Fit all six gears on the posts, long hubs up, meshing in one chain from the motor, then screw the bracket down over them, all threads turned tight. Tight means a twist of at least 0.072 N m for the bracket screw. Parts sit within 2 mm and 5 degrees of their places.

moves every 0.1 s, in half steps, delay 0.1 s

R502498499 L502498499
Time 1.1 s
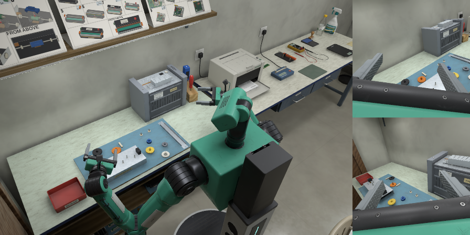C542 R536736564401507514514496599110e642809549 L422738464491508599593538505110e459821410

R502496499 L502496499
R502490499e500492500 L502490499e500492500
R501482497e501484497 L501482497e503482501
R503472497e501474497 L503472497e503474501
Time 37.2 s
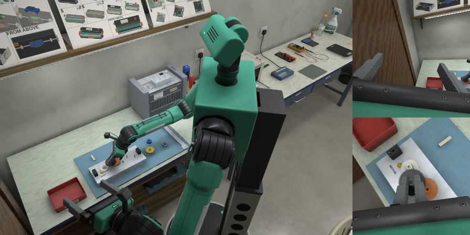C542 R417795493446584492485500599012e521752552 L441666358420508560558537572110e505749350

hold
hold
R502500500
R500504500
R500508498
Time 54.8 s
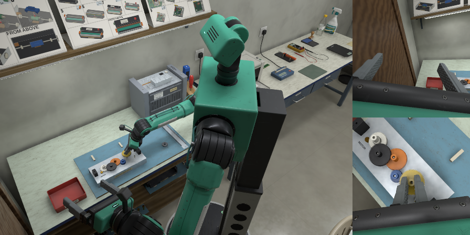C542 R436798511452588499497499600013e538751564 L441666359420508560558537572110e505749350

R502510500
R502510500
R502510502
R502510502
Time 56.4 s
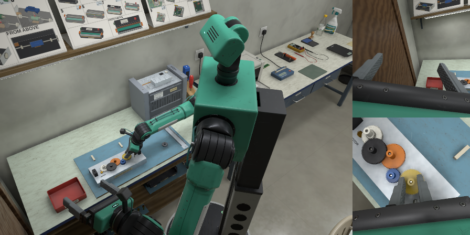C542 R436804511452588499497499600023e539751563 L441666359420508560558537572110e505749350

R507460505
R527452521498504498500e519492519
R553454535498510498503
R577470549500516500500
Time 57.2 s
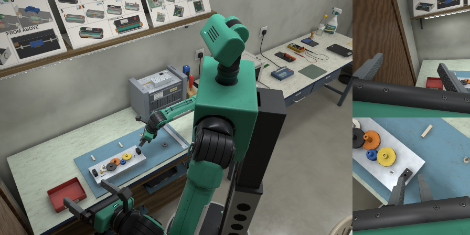C542 R459793525453588506512500599029e557746576 L441666359420508560558538572110e505749351

R596504559500520498500
R588512555500518500500
R580524552500516500500
R568538542500512498500e560466516
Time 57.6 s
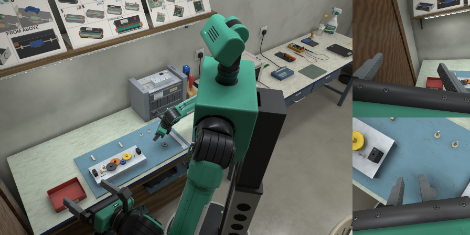C542 R478795538455588512526500597029e576736584 L441666359420508560558538572110e505749350

R555548534500508498500e546476506
R539546523e530486501
R526538515e518492499
R513522506e509498497
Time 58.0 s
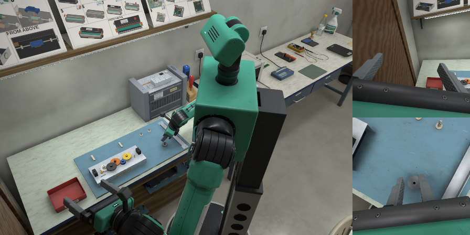C542 R488804544456589515530499595029e586730586 L441666359420508560558538572110e505749350

Re504500499
hold
R502498498
R502500498
R500516498
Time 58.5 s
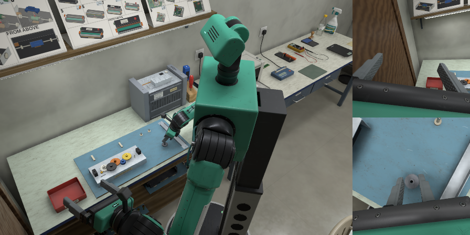C542 R489806545456589515530499595029e587730586 L441666359420508560558537572110e505749351

R501532496
R501536496500500502500
R500530498
R502518500
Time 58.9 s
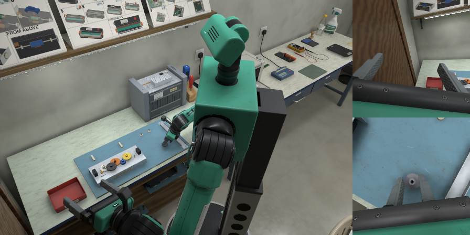C542 R489813544456588515531499595029e587733583 L441666359420508560558538572110e505749350

hold
hold
R502498498500500500471
hold
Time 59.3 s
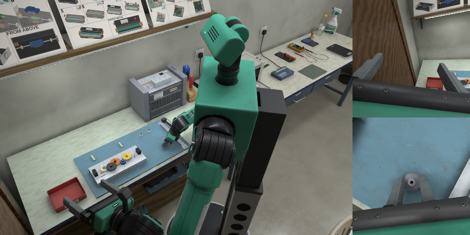C542 R489814544456588515530500595029e587733583 L441666359420508560558538572110e505749350

hold
hold
R502494500
R500478500
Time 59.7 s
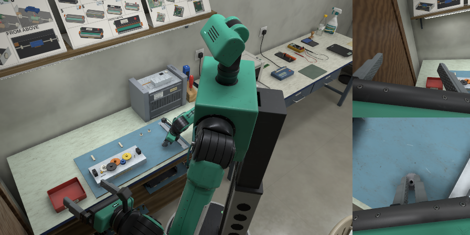C542 R489814544456588515530499595013e587733583 L441666359420508560558538572110e505749351

R498456498
R489432492500498500500e491490515
R474418484e482498511
R451428463500492500500e456522497
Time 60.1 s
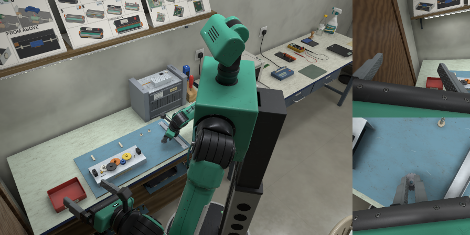C542 R487803543456589514530500595013e586731585 L441666359420508560558538572110e505749350

R430448446500486500500e434542481
R418470435500482500500e420554468
R414486433500480500500e415554461
R414494431500478502500e412550457
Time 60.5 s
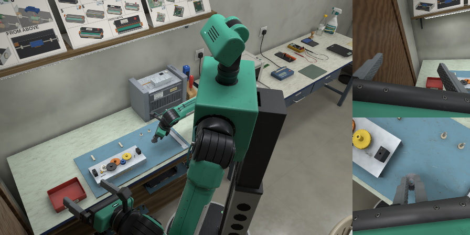C542 R472794531455589510520499598013e574739582 L441666359420508560558538572110e505748350

R414496431500478502500e412542457
R418498433500480500500e412534457
R423500440500482500500e418526460
R444508456498488502500e443518468
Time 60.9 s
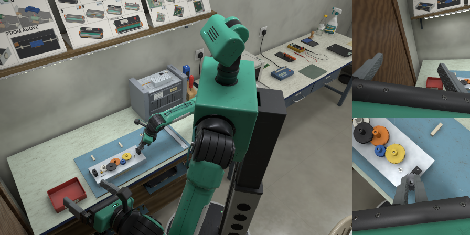C542 R453794516454589503505499600013e555748572 L441666359420508560558538572110e505749350

R466514472498492502500e467510476
R486510487e486504487
hold
hold
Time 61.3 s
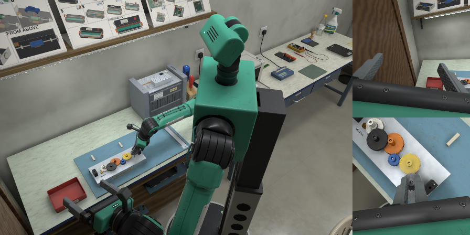C542 R446796511453589500499500600013e546751567 L441666359420508560558537573110e505748350

hold
hold
R504504501
R504508501
R504510501
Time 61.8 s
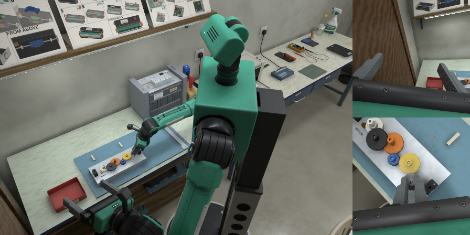C542 R447797511453589500499500600013e546751567 L441666359420508560558537572110e505749350

R504510503
R504510503
R502510502
R502510500
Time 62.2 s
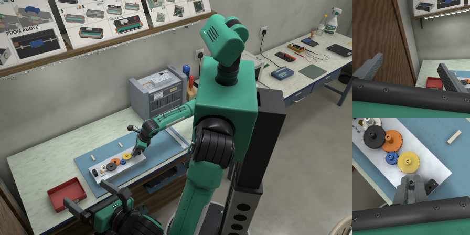C542 R447800511453588500499500600013e547751567 L441666359420508560558537572110e505749350

R502510500
R502510500
R502510500
R502510500
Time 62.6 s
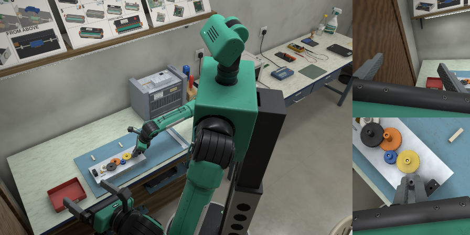C542 R447802511453588500499500600013e547751566 L441666359420508560558537572110e505749350

R502510500
R504510501
R504508501
hold
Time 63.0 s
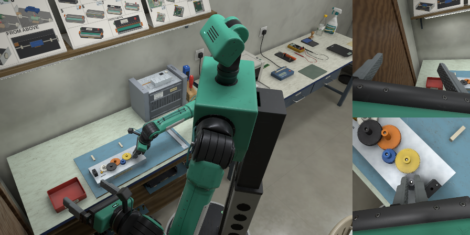C542 R447804511453588500499500600013e548751566 L441666359420508560558537572110e505749350

hold
R502500500500500498510
R502498502
hold
R502494502
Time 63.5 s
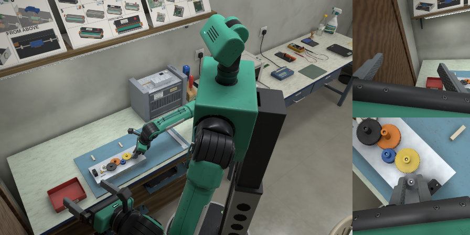C542 R447804511454589500499499600023e547751566 L441666359420508560558537572110e505749350

R502478500
R505460505500502500500
R520452524501508496500e510494514
R539454545499518492506
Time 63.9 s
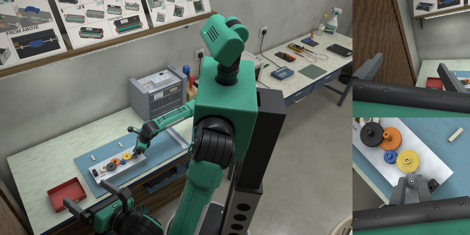C542 R447800512454589500500499600023e547751567 L441666359420508560558537572110e505749350

R560472563498530486500
R572490577497538479508
R579500582496542477500e553484523
R579502584493544479504e557482522
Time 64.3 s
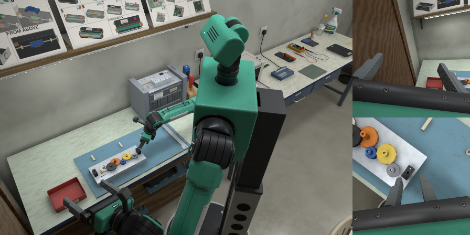C542 R460794526466594509523499597034e558747574 L441666359420508560558538572110e505749350

R580502580493546479500e559480522
R580502580491544478504e557474524
R580502580489544480500e560470526
R580504578489544482504e560466526
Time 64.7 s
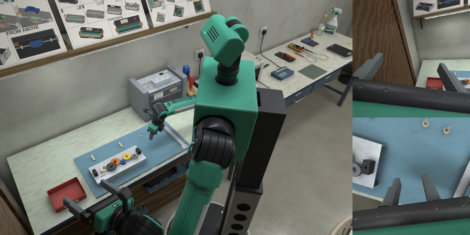C542 R475794541482598511550499587042e567743578 L441666359420508560558538572110e505749350

R575510571489540484500e559466522
R570520567488534486500e558468516
R561532561490528488500e551472509
R552540551493522493500e544478505
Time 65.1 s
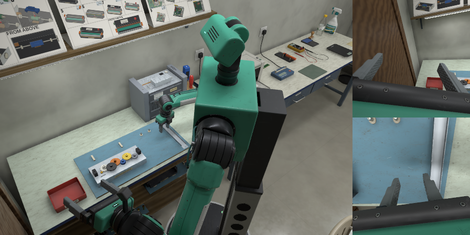C542 R490796557496600505573499568046e581736583 L441666359420508560558538572110e505749350

R543546544495514495500e534484502
R537550535496508497503e525492496
R524544524
R518536515500502500500
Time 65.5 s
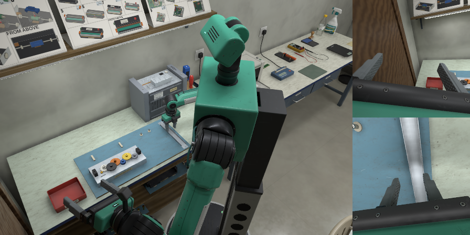C542 R500807567501600501581499559049e590732583 L441666359420508560558538572110e505749350

R509520508
hold
R502498500
hold
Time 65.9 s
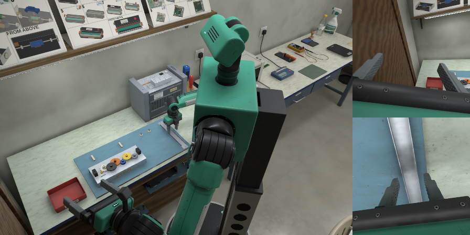C542 R502811569501600501581499558049e590732583 L441666359420508560558538572110e505749350

R502502500
R500516498
R499530496
R500534498
R500528500
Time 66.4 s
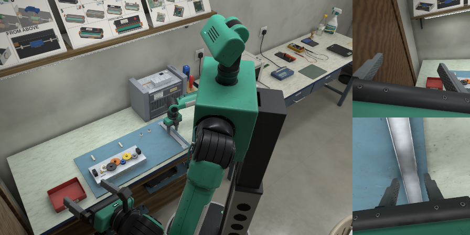C542 R502814568501600501581499558049e590733582 L441666359420508560558538572110e505749350

R500516498
R502506498500500500460
R502500500500500502460
R502500500500500500460
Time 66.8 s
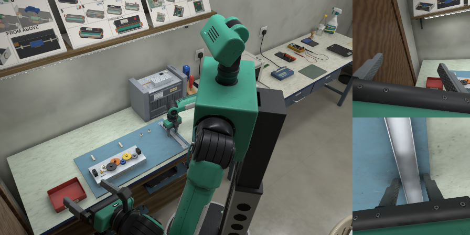C542 R501818568501600501581499558048e589734580 L441666359420508560558538572110e505749350

R502500500500500500490
R502496500500500500490
R500480500500500500490e504496501
R498458498e505490507
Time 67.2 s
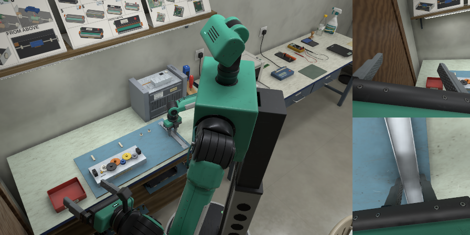C542 R502818568501600500581499559034e589734581 L441666359420508560558538572110e505749350

R493434493e502486514
R484416485500502500500e493488517
R467418470500512500500e475510502
R449432455500524500500e457538481
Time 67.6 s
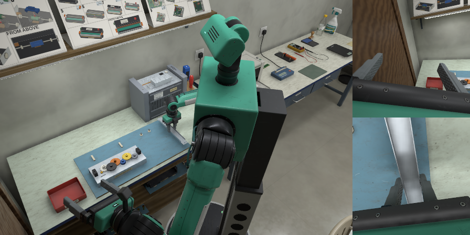C542 R500806567501600501581499558034e589732583 L441666359420508560558538572110e505749350

R433454442500536500500e438562457
R426470433500542500500e425570441
R424486431500546500500e419572428
R424492431500548502500
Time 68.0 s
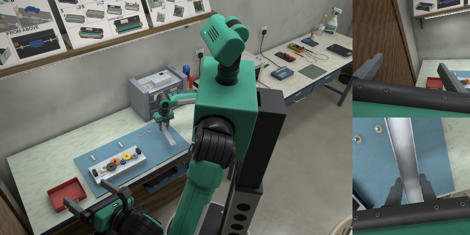C542 R486795555501600501593499537034e577743575 L441666359420508560558538572110e505749350

R422496430500548502500
R422498430500548500500
R422498430500550500500
R422498432500550502500e420532408
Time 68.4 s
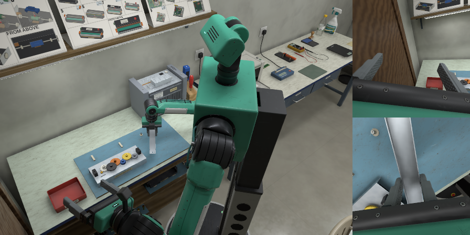C542 R468795538501600501600499496034e555757553 L441666359420508560558538572110e505749350

R424498431500548502500
R424498431500548502500
R424496432500548500500
R424496432500550500500
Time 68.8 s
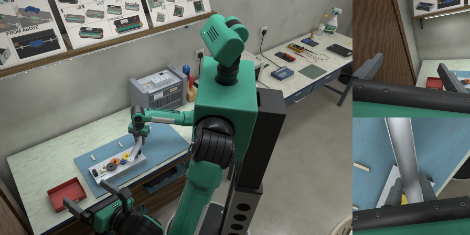C542 R453795525500600501594500465034e543761538 L441666358420508560558537573110e505749350

R424498432500550502500
R426498433500548502500
R429500437500544502500
R437504443500540502500
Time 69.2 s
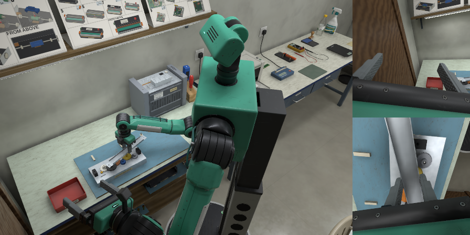C542 R434795508501600501571500430034e523758517 L440666358420508560558537573110e505749350

R454512458500526502500
R474518475500512502500
R491512492500504502500
hold
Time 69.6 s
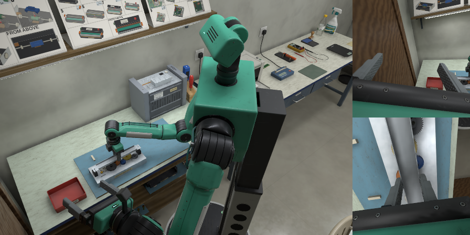C542 R425798500501600501559501419034e517756511 L440666358420508560558537573110e505749350

hold
R502498500
hold
R502502502500500498500
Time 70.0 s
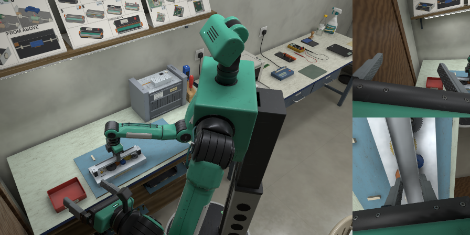C542 R425799500500600501558501419034e517756511 L441666359420508560558538572110e505749350

R504506503
R504508503
R504508503498500500500
R504508503
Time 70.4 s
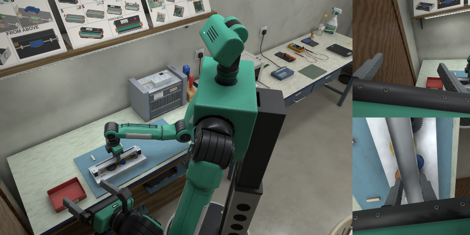C542 R425800500501600501558500419034e517756511 L441666358420508560558537572110e505749350

R504510501
R502508500
hold
hold
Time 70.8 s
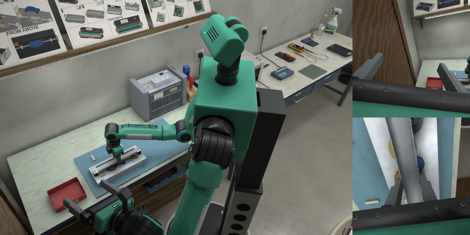C542 R425802500501600500558500419034e517756511 L441666358420508560558538572110e505749351

R502502502500500500510
hold
R500500502
R502496500
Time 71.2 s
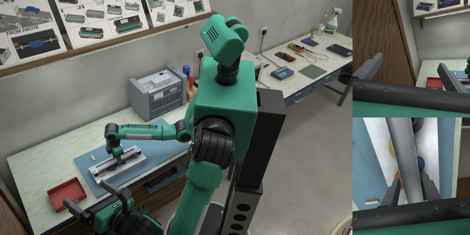C542 R425803500501600500558500419044e517756511 L440666358420508560558537573110e505749351

R502492500
R504478501
R503462505
R509452520500488500500
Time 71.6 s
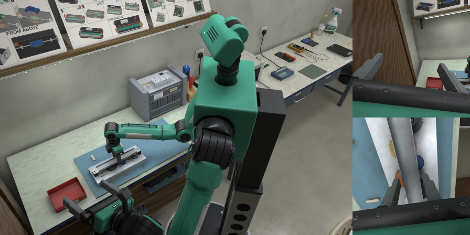C542 R425798500501600500558500419044e517756511 L441666358420508560558537572110e505749350

R516452537500474500496e504504527
R522468550500460500500
R525488555500450500496
R527498559500444500500
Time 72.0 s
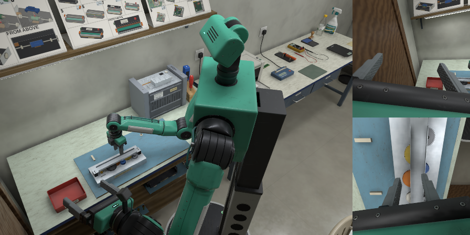C542 R429792510501600501578500437037e519757521 L441666358420508560558537572110e505749350

R527500557500442500497
R527498557500442500500
R525498557500444500500
R525500557498444500500
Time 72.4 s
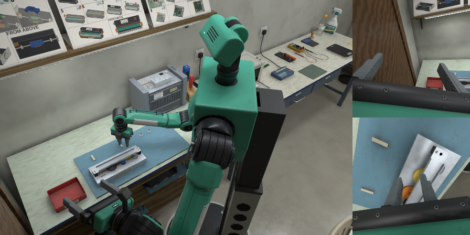C542 R434791522500600501597500476034e524757537 L441666358420508560558537572110e505749350

R527500557498442500495
R527500559500442500500e523486569
R527500557500444500497e522484564
R527500557500444500500e521482566
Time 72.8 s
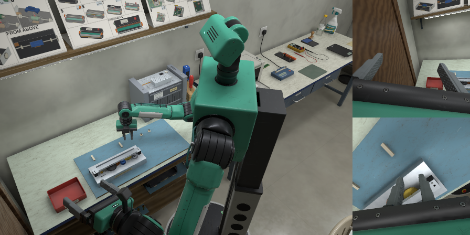C542 R439792533500600501599499513026e528755549 L441666359420508560558537572110e505749350

R527498557500444500500e523478569
R525500557500444500500e523474567
R525502559500444500495e524470565
R527510559500446500500e526470561
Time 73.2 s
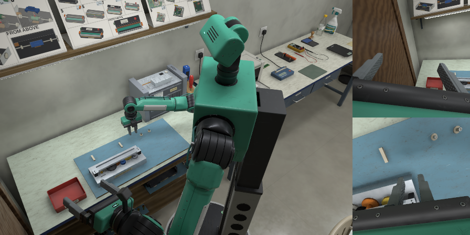C542 R444792545501600501585499553021e533750563 L441666359420508560558538572110e505749350

R528522562498450500500e530472554
R529538560498458500500
R526548553500468500500
R521554544500480500500
